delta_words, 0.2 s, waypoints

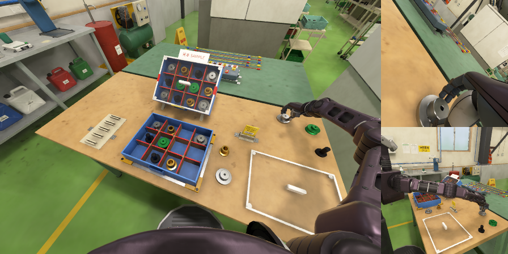R 505 497 462, 5 99 11, 1 -11 99, 34, tips 12 16 104, 20 63 105, 5 63 105, -8 34 55, -18 33 50. Base. Head 0 52. Camera 529, 0 79 62, 100 0 0

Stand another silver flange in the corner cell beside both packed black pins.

R right 1 down 5 tipaway 0 close 6t500504500i500496500m501500500l500500500 B500500500 E500499
